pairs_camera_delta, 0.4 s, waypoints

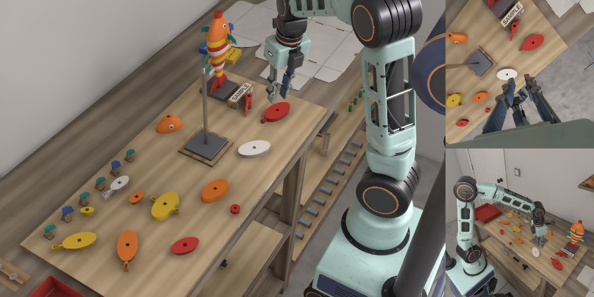R 146 -147 1462, -6 63 77, 87 -35 35, 27. Base. Camera 1121, 0 -71 -70

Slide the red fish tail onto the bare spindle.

position x=-29 y=-13 z=+69 rotation rx=+4.8 ry=+10.7 rz=+13.4 grip=-1 | base forward=+0 left=+0 turn_left=+0.0
